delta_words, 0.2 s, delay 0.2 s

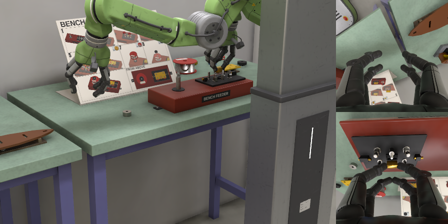R 173 462 1832, -20 94 27, -80 0 -61, 19, tips 18 -17 146, 18 18 146, -18 7 143, -18 -7 143. L -231 424 1421, -27 91 30, -96 -22 -18, 44, tips 18 30 147, 18 -30 147, -18 -30 147, -18 30 146. Base. Camera 569, 0 33 94, 100 0 0

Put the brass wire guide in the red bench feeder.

R right 1 down 17 near 1 tipaway 0 close 15t500509497i500486495m500497499r500503499 L open 1t500500500i500500500m500500500r500500500 B500500500
